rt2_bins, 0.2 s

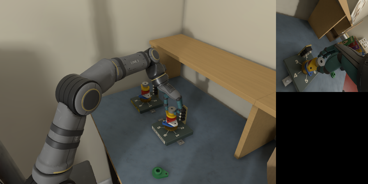R 521 121 119, 0 0 -100, 35 -94 0, 24, tips 4 21 104, 22 56 105, 4 59 105. Base. Camera 166 -340 584, 35 76 -55, 89 -44 -4

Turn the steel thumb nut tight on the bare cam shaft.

0 128 128 128 127 128 204 150 129 123 128 128 133 128 128 132 128 128 128 128
